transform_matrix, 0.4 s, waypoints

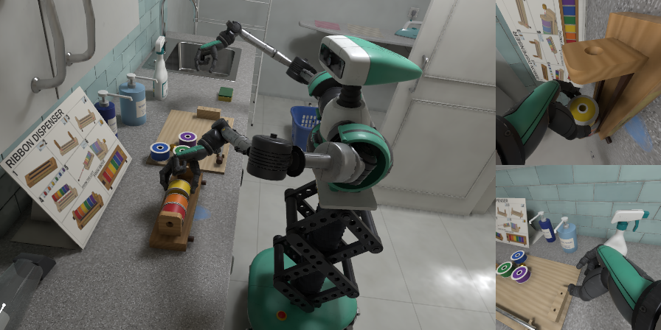R 553 -412 1114, -1 64 -77, 100 1 0, 22, tips 15 21 125, 15 73 125, 6 43 74, -10 40 66, -21 39 60. L 524 229 1001, 0 82 -57, -100 0 0, 63, tips 15 -8 124, 24 -86 125, 6 -85 125, -10 -43 56, -22 -42 51. Base. Camera 366 1059 1725, -3 -81 -59, -99 -5 13
right matrix: -0.008 1.000 -0.007 0.553 0.766 0.011 0.643 -0.412 0.643 0.000 -0.766 1.114; gripper: 0.022; thumb: 0.015 0.021 0.125; index: 0.015 0.073 0.125; middle: 0.006 0.043 0.074; ring: -0.010 0.040 0.066; little: -0.021 0.039 0.060
left matrix: 0.004 -1.000 0.001 0.524 -0.574 -0.002 0.819 0.229 -0.819 -0.004 -0.574 1.001; gripper: 0.063; thumb: 0.015 -0.008 0.124; index: 0.024 -0.086 0.125; middle: 0.006 -0.085 0.125; ring: -0.010 -0.043 0.056; little: -0.022 -0.042 0.051
base: 0.000 0.000 0.000

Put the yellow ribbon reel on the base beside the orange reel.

right matrix: -0.010 1.000 -0.008 0.553 0.765 0.013 0.644 -0.412 0.644 0.000 -0.765 1.113; thumb: 0.015 0.020 0.124; index: 0.015 0.072 0.125
left matrix: 0.003 -1.000 0.001 0.524 -0.576 -0.001 0.818 0.229 -0.818 -0.003 -0.576 1.000; gripper: 0.048; thumb: 0.017 -0.037 0.120; index: 0.023 -0.070 0.124; middle: 0.007 -0.073 0.123; little: -0.021 -0.041 0.051
